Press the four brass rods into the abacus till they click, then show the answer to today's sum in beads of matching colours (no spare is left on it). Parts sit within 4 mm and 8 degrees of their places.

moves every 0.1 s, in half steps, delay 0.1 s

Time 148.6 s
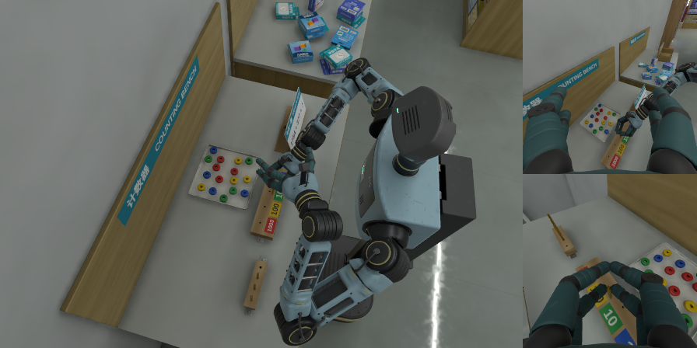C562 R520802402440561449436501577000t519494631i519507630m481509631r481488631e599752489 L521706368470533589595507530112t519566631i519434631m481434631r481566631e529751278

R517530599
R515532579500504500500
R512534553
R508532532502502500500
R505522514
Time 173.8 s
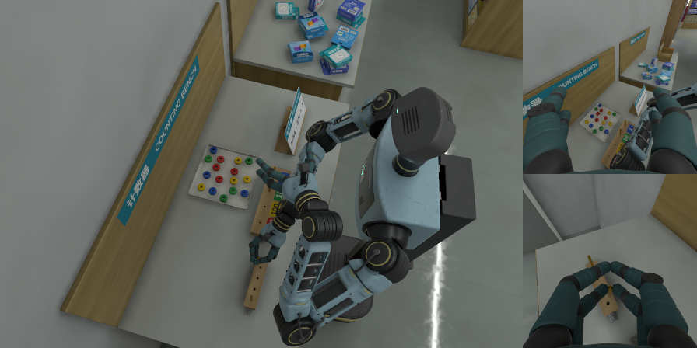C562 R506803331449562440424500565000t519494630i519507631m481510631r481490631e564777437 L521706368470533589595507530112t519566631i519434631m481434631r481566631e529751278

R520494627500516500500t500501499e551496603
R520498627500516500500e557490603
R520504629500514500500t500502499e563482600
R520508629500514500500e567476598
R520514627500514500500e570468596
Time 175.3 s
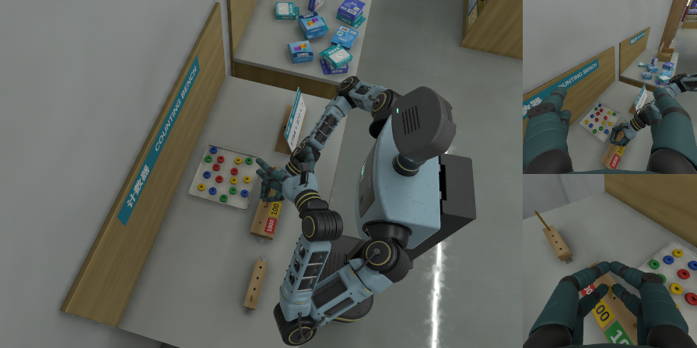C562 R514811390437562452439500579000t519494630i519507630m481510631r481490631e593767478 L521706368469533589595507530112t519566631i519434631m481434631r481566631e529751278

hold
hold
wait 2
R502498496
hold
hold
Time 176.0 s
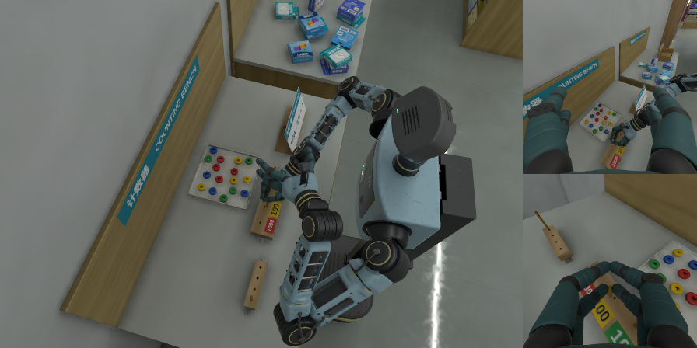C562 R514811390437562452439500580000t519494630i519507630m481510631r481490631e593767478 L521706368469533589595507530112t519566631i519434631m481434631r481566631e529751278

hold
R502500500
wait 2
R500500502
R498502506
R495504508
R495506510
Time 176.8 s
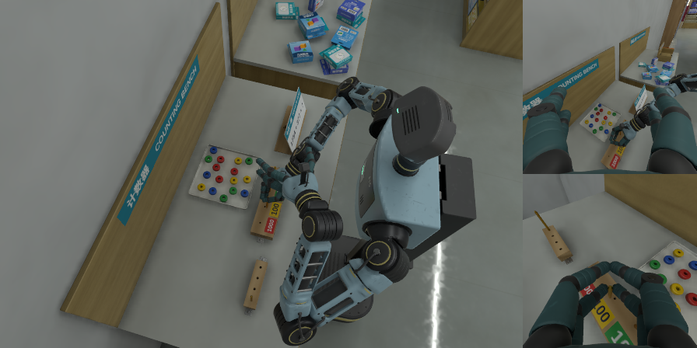C562 R514811390437562452439500580000t519494630i519507630m481510631r481490631e592768478 L521706368469533589595507530112t519566631i519434631m481434631r481566631e529751278

R495506512
R495506510
R498506506
R500508502
R502510500
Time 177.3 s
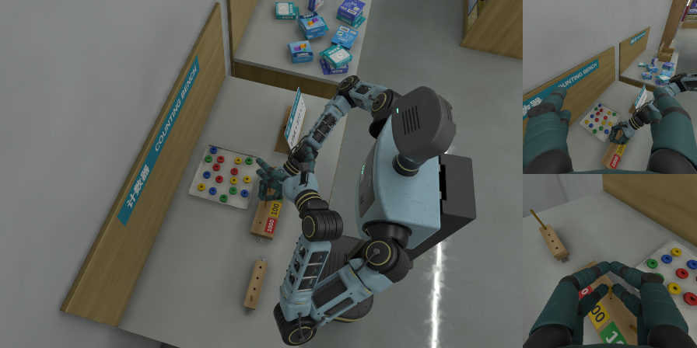C562 R512813392437562452439500580000t519494630i519507630m481510631r481490631e592767479 L521706368469533589595507530112t519566631i519434631m481434631r481566631e529751278

R502508500
R502506500
R502506500
R502506500
R502506500
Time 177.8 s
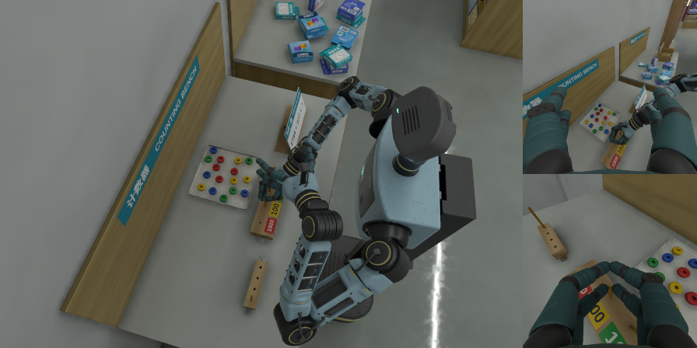C562 R512814392437562452439500580000t519494630i519507630m481510631r481490631e593767478 L521706368469533589595507530112t519566631i519434631m481434631r481566631e529751278

R502508500
R502512500
R502514500
R502514500
hold
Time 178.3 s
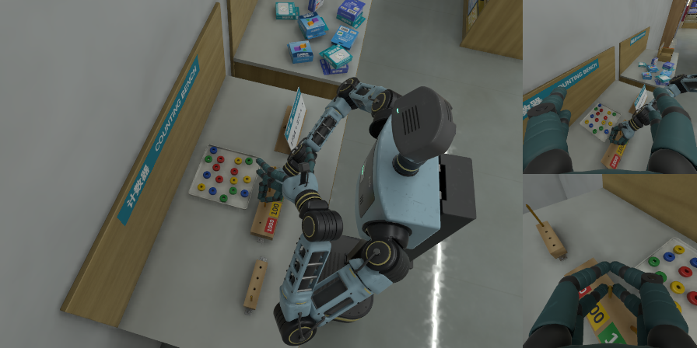C562 R512817392437561452439500580000t519494630i519507630m481510631r481490631e593768478 L521706368469533589595507530112t519566631i519434631m481434631r481566631e529751278

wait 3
Rm500494498r500506498
R502496500t500499500i500500499m500497499r500502499
R502492500t500494500i500505500m500502499r500498499
R502488500t500492501i500508501m500504500r500495500
R502480500m500505500r500495500
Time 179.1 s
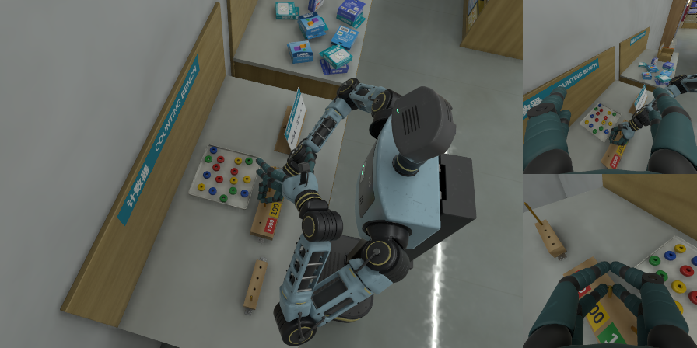C562 R512817392437562452439500580000t519492631i519508630m481511631r481489631e593769477 L521706368469533589595507530112t519566631i519434631m481434631r481566631e529751278

R504472498r500496500
R508468493t500498500m500502500r500498500
R513468487
R517480483
R519492481e500506496
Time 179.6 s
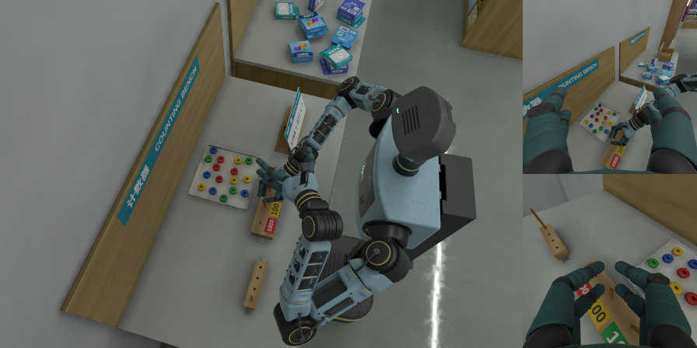C562 R513813391437562452439500580014t519485631i519515631m481515631r481485631e593768478 L521706368469533589595507530112t519566631i519434631m481434631r481566631e529751278

R515508487e500508494
R509518491e502506494
R504520498e502506494
R504520500e502506494
Re502506496
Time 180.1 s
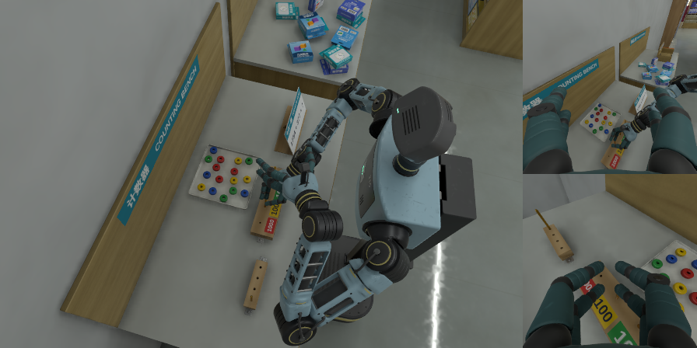C562 R515813389437561452439500579014t519485631i519515631m481514631r481485631e593769477 L521706368469533589595507530112t519566631i519434631m481434631r481566631e529751278

hold
hold
R504500500t500494500i500506500m500505501r500494500
R502484496m500506501
R497464478m500507501r500495500
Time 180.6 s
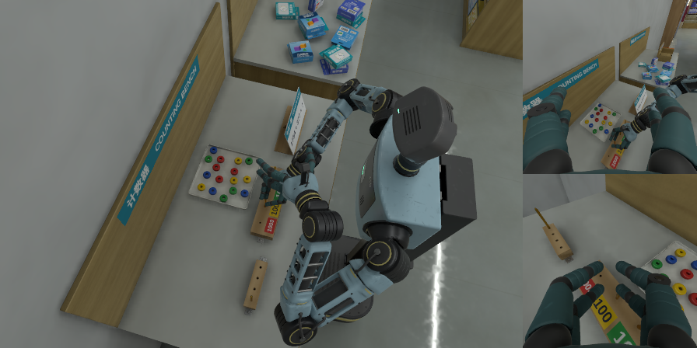C562 R515813389437561452439499579019t519482631i519517631m481517631r481483631e593769477 L521706368469533589595507530112t519566631i519434631m481434631r481566631e529751278

R489448455498496500500
R485444423500494500500m500502500e439520458
R477450401500490500500m500499500e424526439
R474460385500490500500e417530421
R472470378500488500500e420528411
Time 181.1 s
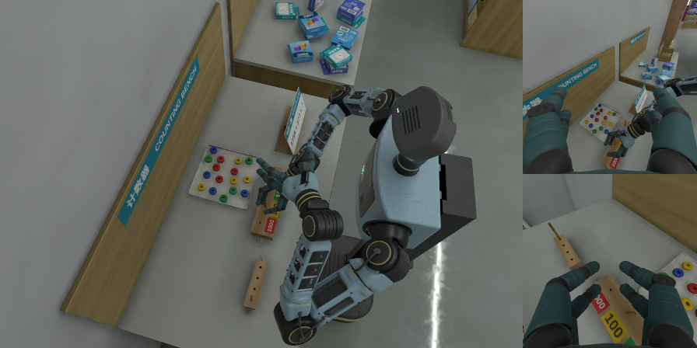C562 R512804377439562450437500577026t519479631i519521631m481522631r481479631e585772472 L521706368469533589595507530112t519566631i519434631m481434631r481566631e529751278

R472478376500486500500e423524403
R472484376500486500500e427516401
R474488375500486500500e431510398
R472494376500486502500e437502398
R472500376498486502500e445496395
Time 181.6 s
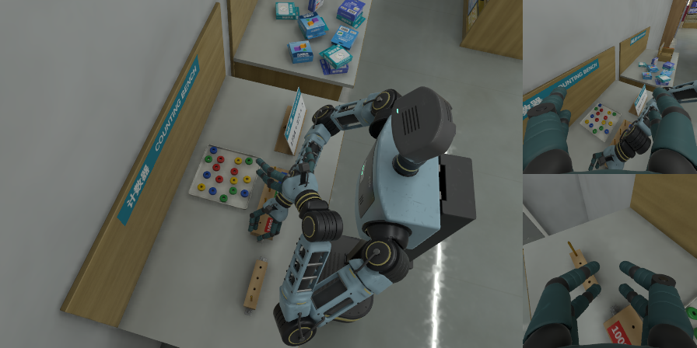C562 R506800351444562445430500571026t519479631i519521631m481521631r481479631e570777452 L521706368469533589595507530112t519566631i519434631m481434631r481566631e529751278

R472506376498486502500e451492393
R474514379498488500500e461488394
R475520387500490500500e467484398
R480526407500492500500
R483530429
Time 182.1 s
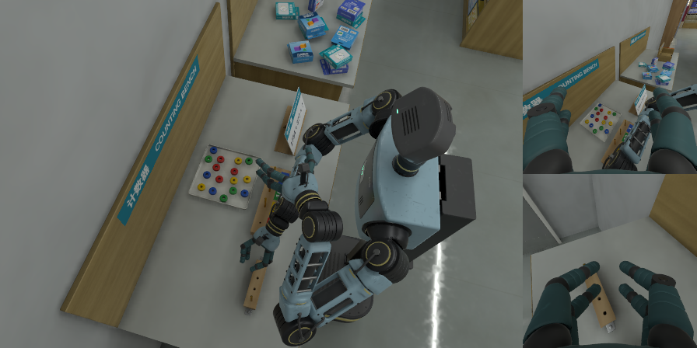C562 R500803326449562440424500565026t519479631i519521631m481521631r481479631e560775431 L521706368469533589595507530112t519566631i519434631m481434631r481566631e529751278

R491534456498496500500
R496532476
R499524492
hold
hold
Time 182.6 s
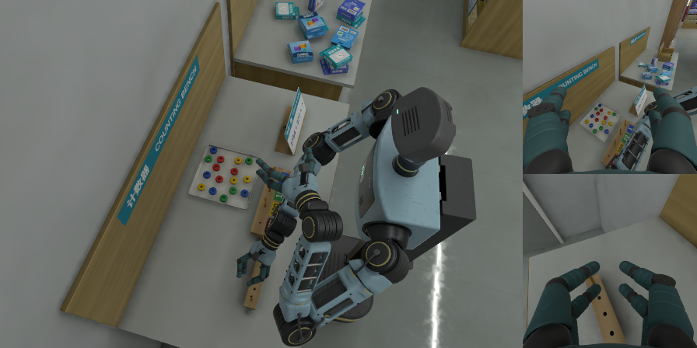C562 R498809318450562439423500563026t519479631i519521631m481521631r481479631e559774420 L521706368469533589595507530112t519566631i519434631m481434631r481566631e529751278

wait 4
R504500504
hold
hold
hold
B500501500
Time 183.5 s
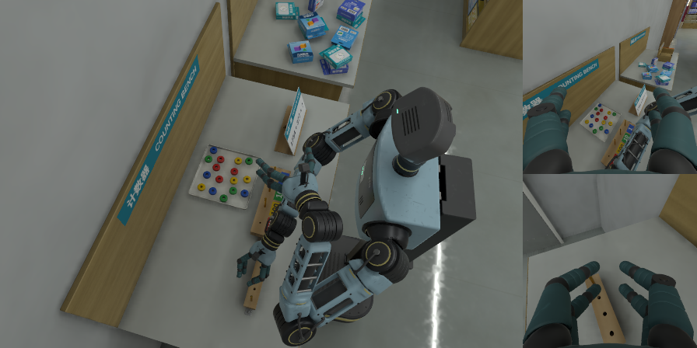C562 R498809318450562439423500563026t519479631i519521631m481521631r481479631e559774421 L521706368469533589595507530112t519566631i519434631m481434631r481566631e529751278

B497508500
R502498502 B493521500
B489532500
B488535500
B490528500
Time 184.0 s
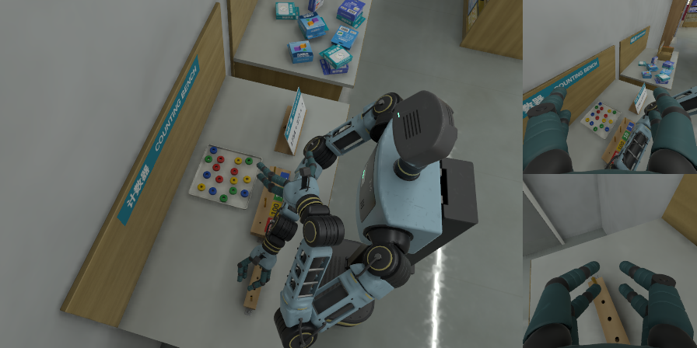C562 R499809313450561438423501563026t519479631i519521631m481521631r481479631e560774413 L522706363469534589595507530112t519566631i519434631m481434631r481566631e530751271

hold
hold
hold
hold
hold
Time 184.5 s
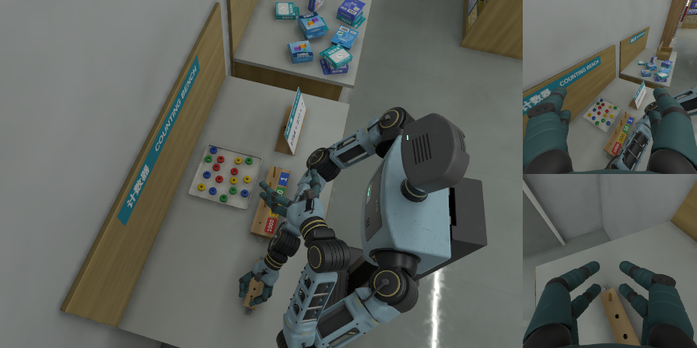C562 R500809304450561439423500563026t519479631i519521631m481521631r481479631e562774407 L523706354470533589595507530112t519566631i519434631m481434631r481566631e531750264

hold
hold
hold
hold
hold
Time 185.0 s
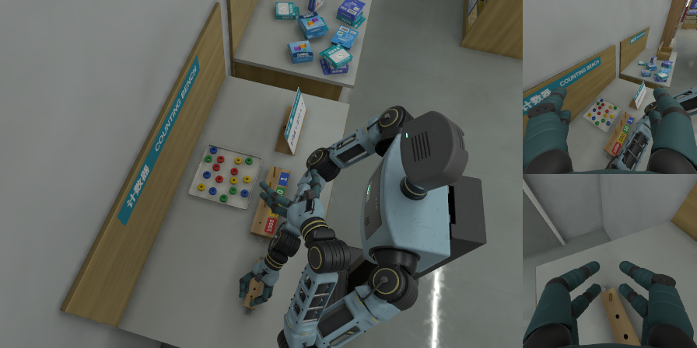C562 R500809303450562439423500563026t519479631i519521631m481521631r481479631e561774406 L523706352469533589595507530112t519566631i519434631m481434631r481566631e531751263

hold
hold
hold
R504510498
R506520498
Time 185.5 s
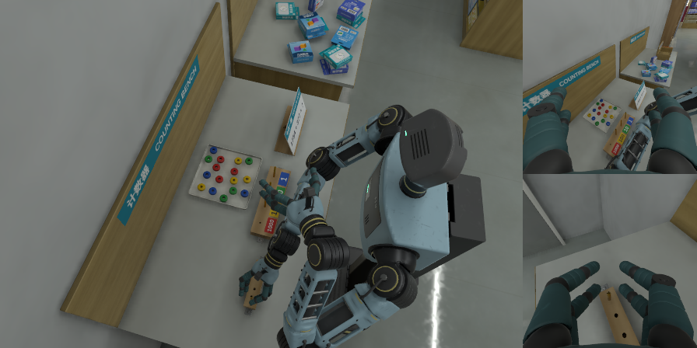C562 R500809304450561439423500563026t519479631i519521631m481521631r481479631e561774406 L523706353469533589595507530112t519566631i519434631m481434631r481566631e531751264

R506534498
R506540498
R504544498
R504542500
R502536502
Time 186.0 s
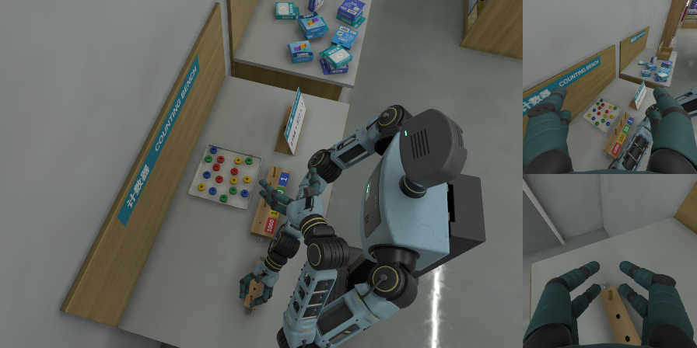C562 R500815303450561439423500563026t519479631i519521631m481521631r481479631e563776404 L523706353469533589595507530112t519566631i519434631m481434631r481566631e531751264

R502530504
hold
hold
hold
hold
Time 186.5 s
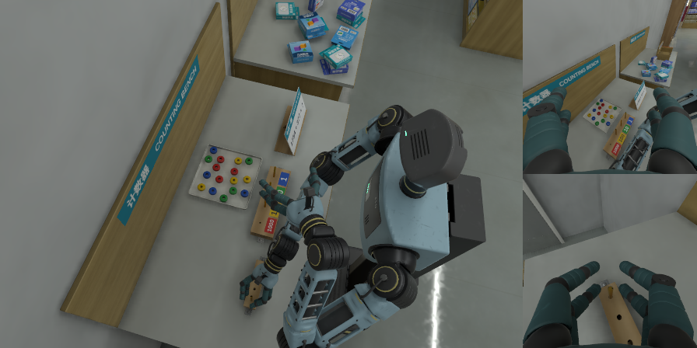C562 R500821303450561439423500563026t519479631i519521631m481521631r481479631e565777403 L523706353469533589595507530112t519566631i519434631m481434631r481566631e531751264

Rt500505500i500494500m500494500r500506500
R502500504
Rt500505500m500494500
Rt500505500i500494500m500494500r500506500
R502498502t500505500i500494500m500494500r500506500
Rt500505500m500494500r500506500
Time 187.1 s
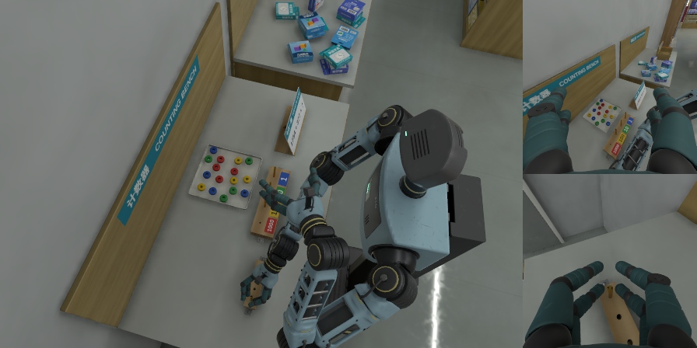C562 R500821303450562439423500563014t519485631i519515631m481515631r481485631e565777403 L523706353469533589595507530112t519566631i519434631m481434631r481566631e531751264

Rt500506500i500494500m500494500r500506500
Rt500505500i500494500m500496500r500503500
Rt500506500i500494500m500499499r500501499
Rt500502499i500498499m500495498r500505498
Rt500504498i500494497m500490496r500510496
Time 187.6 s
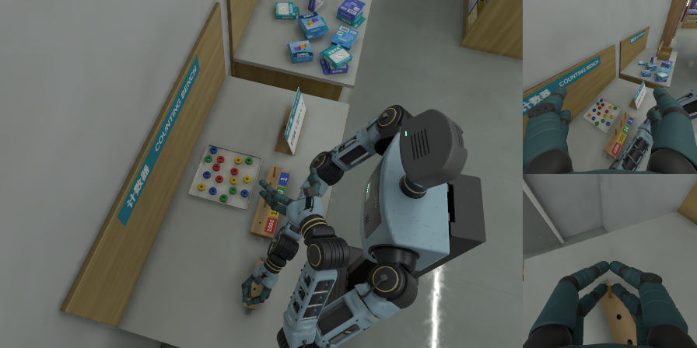C562 R500821303450562439423500563000t519492631i519507632m481510632r481489632e565777403 L523706353469533589595507530112t519566631i519434631m481434631r481566631e531751264

Rt500502498i500495497m500491497r500509497
Ri500496498m500493497r500507497
Ri500497498
R502492502
R502484502
R502474502
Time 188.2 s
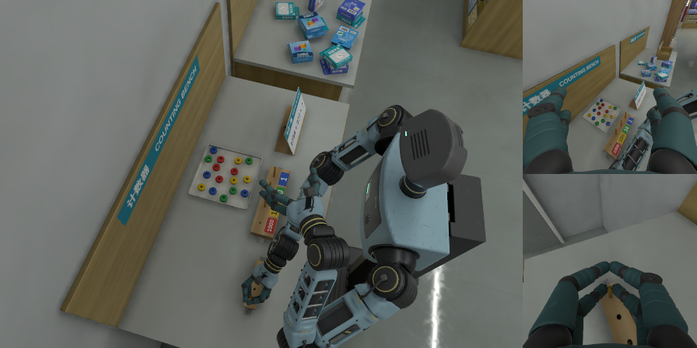C562 R500821303450562439423500563000t519493630i519506630m481510632r481490632e565777403 L523706353469533589595507530112t519566631i519434631m481434631r481566631e531751264

R504466502e489490509
R502458502
R502452504
R505446512500502500500
R506442526
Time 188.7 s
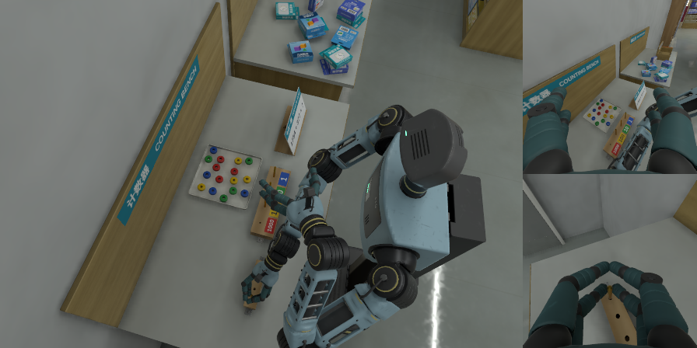C562 R500814303450562439423500563000t519493630i519506630m481510632r481490632e563775405 L523706353469533589595507530112t519566631i519434631m481434631r481566631e531751264

R510442555500506500500
R514448585500510500500e505506578
R517458611500514500500e514510597
R518468623500516500500e525508605
R519478629500516500500e535508604
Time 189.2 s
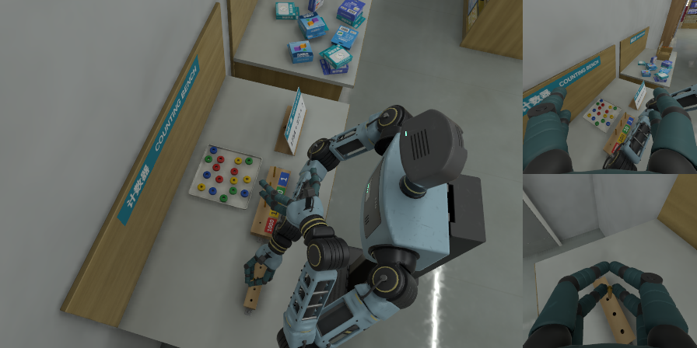C562 R502804315447562441426500567000t519493630i519506630m481510632r481490632e563776416 L523706353470533589595507530112t519566631i519434631m481434631r481566631e531751264

R519486631500518500500e545504603
R519492633500518500500e551500601
R519498633500518500500e557496600
R519504633500518500500e563490598
R519510631500518500500e566484594
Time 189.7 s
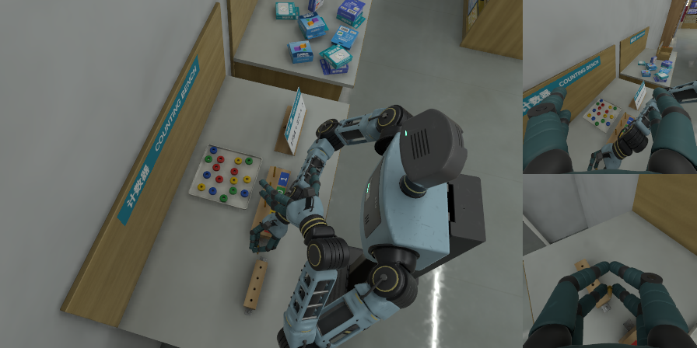C562 R505801343440561448435501576000t519493630i519506630m481510632r481490632e572777437 L523706353470533589595507530112t519566631i519434631m481434631r481566631e531751263

R518518627500518500500e568478590
R518526621500516500500
R517534601502512500500
R513538579502508500500
R509538551502506500500
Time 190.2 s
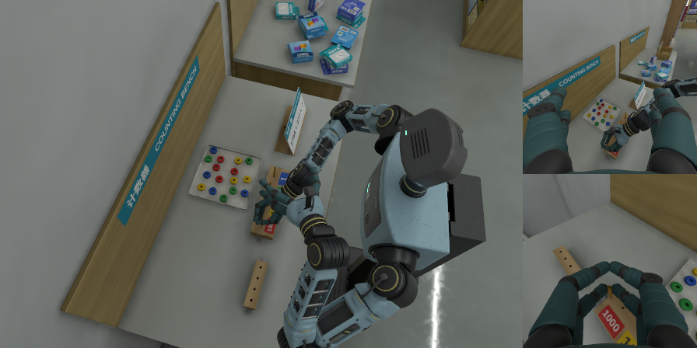C562 R508805366435561455443501582000t519493630i519506630m481510632r481490632e586773455 L523706353470533589595507530112t519566631i519434631m481434631r481566631e531751263

R506536530
R503524514
hold
hold
hold
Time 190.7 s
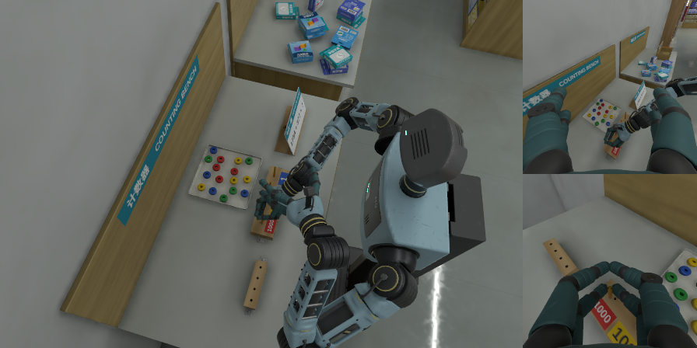C562 R509811373434562457445500584000t519493630i519506630m481510632r481490632e591772458 L523706353469533589595507530112t519566631i519434631m481434631r481566631e531751264

hold
hold
hold
R502498498
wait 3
R502500500
R500502504
R499504508
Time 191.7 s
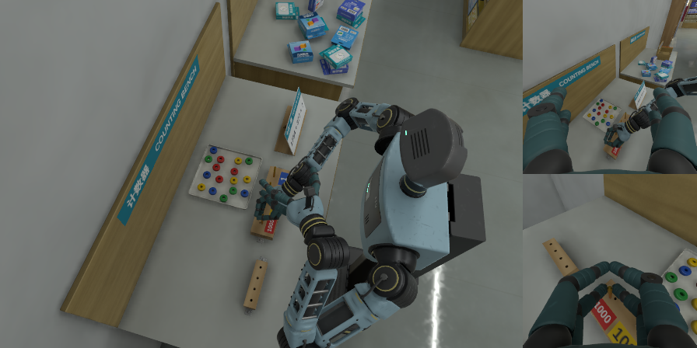C562 R509811373434562457445500584000t519493630i519506630m481510632r481490632e591772458 L523706353469533589595507530112t519566631i519434631m481434631r481566631e531751264

R497506510
R495506510
R495506510
R495506510
R499508508
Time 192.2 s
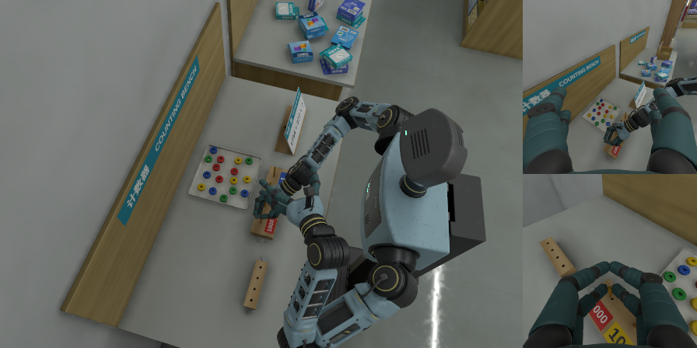C562 R508812375434562457445500584000t519493630i519506630m481510632r481490632e591772458 L523706353469533589595507530112t519566631i519434631m481434631r481566631e531751264

R500508504
R502508502
R502508500
R502506500
R502506500
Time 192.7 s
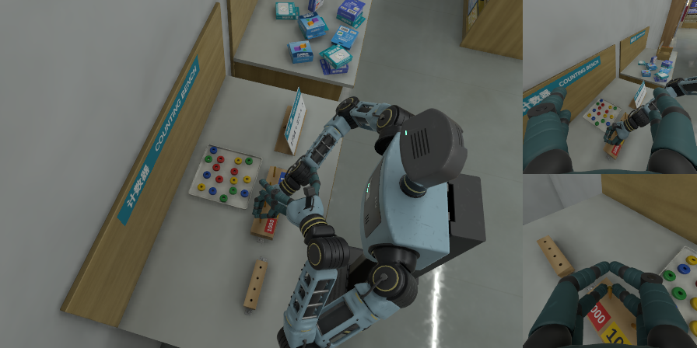C562 R507814375434562457445500584000t519493630i519506630m481510632r481490632e591772458 L523706353469533589595507530112t519566631i519434631m481434631r481566631e531751264

R502506500
R502506500
R502510500
R504512500
R504514500
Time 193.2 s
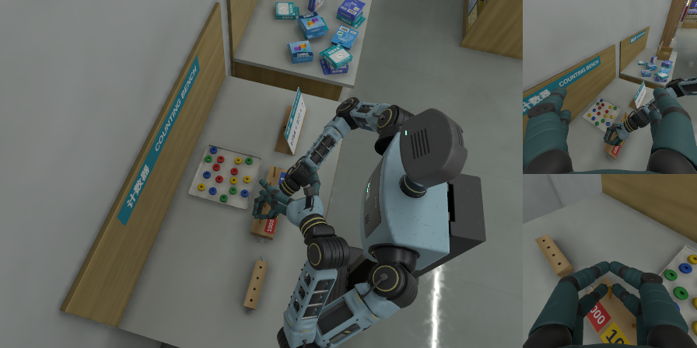C562 R507816375434562457445500584000t519493630i519506630m481510632r481490632e592772458 L523706353469533589595507530112t519566631i519434631m481434631r481566631e531751264

R504512500
R502508500
hold
hold
hold
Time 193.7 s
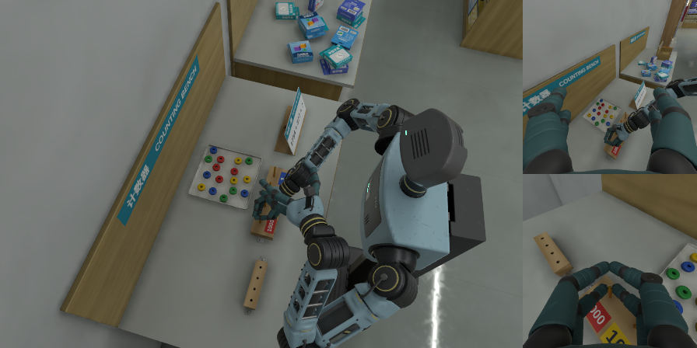C562 R507818375434562457445500584000t519493630i519506630m481510632r481490632e592773457 L523706353469533589595507530112t519566631i519434631m481434631r481566631e531751264

R502498500e494494502
R502496500t500500499i500498499m500495498r500505498e494494504
R502492500t500496500i500503500m500500499r500501499
R502488500t500493501i500508501m500504500r500496500
R502480500t500493501i500508501m500505500r500496500
R504470498m500505500r500496500
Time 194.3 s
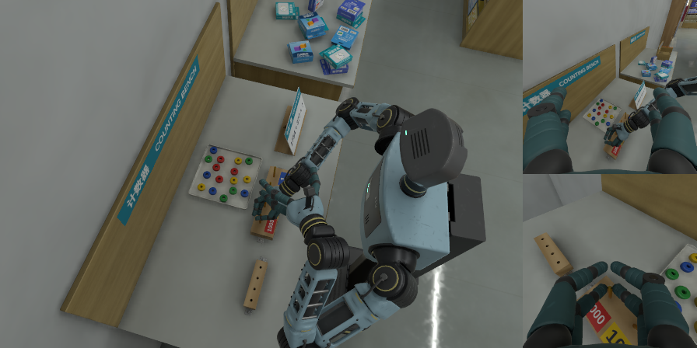C562 R507817375434562457445500584003t519490630i519509630m481511631r481489631e591772458 L523706353469533589595507530112t519566631i519434631m481434631r481566631e531751263

R507466491
R513468487m500501500
R517480483i500501500
R517494483
R513508485
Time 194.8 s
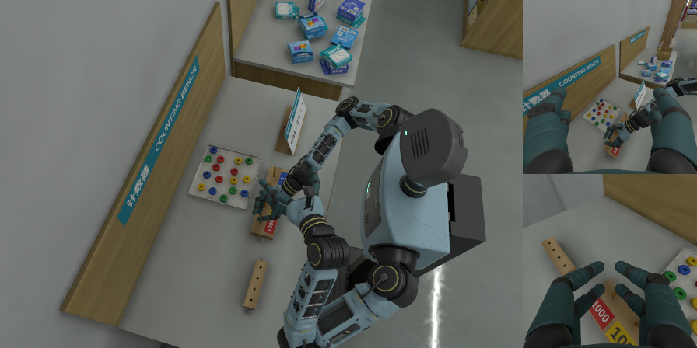C562 R509811373434562457445500584014t519485631i519515631m481515632r481485631e591772458 L523706353469533589595507530112t519566631i519434631m481434631r481566631e531751263

R509518491
R504522498
R504520500
hold
R504518500
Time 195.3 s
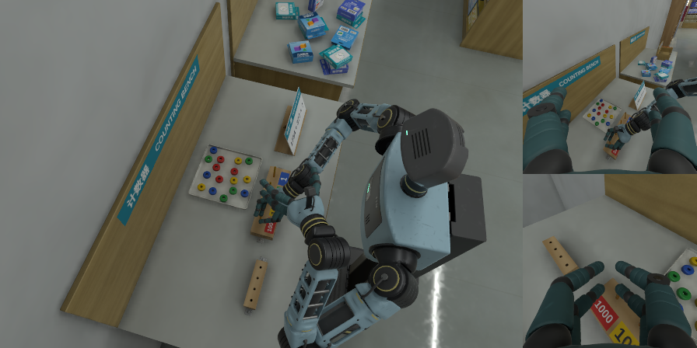C562 R510813372434561457445499584014t519485631i519515631m481515631r481485631e592773457 L524706353469533589595507530112t519566631i519434631m481434631r481566631e531751263

hold
hold
R504500502t500494500i500506500m500506500r500494500
R500484506498502496500t500487500i500513500m500516500r500487500
R483472523498506496500m500518500e489482515
R465464546498512498500t500492500m500517500e483472521
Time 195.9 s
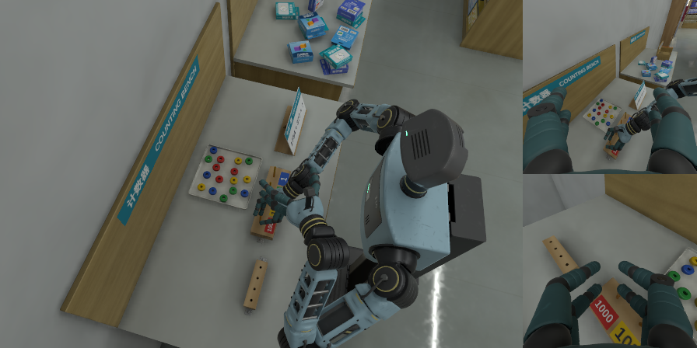C562 R510812372434562457445499584029t519477631i519522631m481522631r481478632e592774457 L523706353469533589595507530112t519566631i519434631m481434631r481566631e531751263

R444476570500516498500m500505500
R429492585500522498500m500498501
R420510593500526498500
R418522598500528498500m500497500
R418532598502530496500
